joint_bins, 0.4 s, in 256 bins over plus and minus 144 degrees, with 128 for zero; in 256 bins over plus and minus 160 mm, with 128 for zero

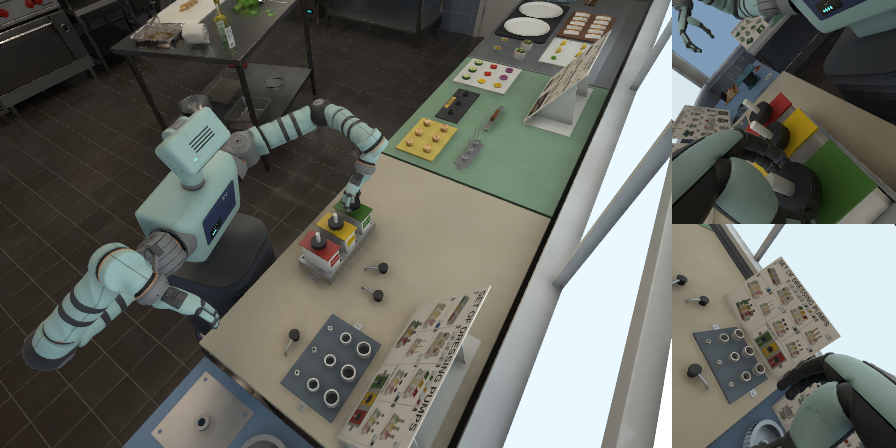R joints 136 125 -73 127 148 -117 74, 336 -376 301, 0 0 -100, 100 -2 0, 57, tips 12 5 104, 20 74 105, 5 74 105. L joints 98 68 -68 88 162 -98 -34, 513 167 145, -1 2 -100, 29 96 1, 41, tips 13 -12 104, 20 -66 105, 5 -66 106. Torso joints 168. Base. Camera 768 -604 1019, -25 59 -77, 95 31 -7

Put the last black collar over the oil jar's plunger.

128 128 128 128 128 128 128 181 128 128 128 128 128 128 128 128 128 128 128 128 128 128 128 128 139 129 149 133 129 116 130 128 117 130 128 128 128 128
